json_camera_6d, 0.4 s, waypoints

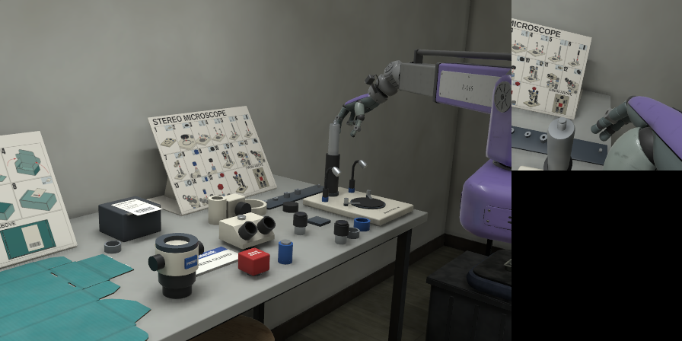R 278 -124 1774, -35 93 -2, -56 -20 80, 58, tips 15 11 122, 23 84 123, 6 84 123, -8 31 78, -18 32 70. Base. Camera 530, 3 -97 -24
{"arm": {"position": [0.278, -0.124, 1.774], "rotation": [-0.747, -0.296, -0.595, -0.562, -0.195, 0.804], "gripper": 0.058, "thumb": [0.015, 0.011, 0.122], "index": [0.023, 0.084, 0.123], "middle": [0.006, 0.084, 0.123], "ring": [-0.008, 0.031, 0.078], "little": [-0.018, 0.032, 0.070]}, "base": [0.000, 0.000, 0.000]}

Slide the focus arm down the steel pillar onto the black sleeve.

{"arm": {"position": [0.278, -0.123, 1.774], "rotation": [-0.747, -0.297, -0.594, -0.562, -0.196, 0.804], "gripper": 0.093, "thumb": [0.014, -0.034, 0.108], "index": [0.021, 0.127, 0.102], "middle": [0.004, 0.125, 0.108], "ring": [-0.014, 0.105, 0.112], "little": [-0.029, 0.088, 0.098]}, "base": [0.001, 0.000, 0.000]}
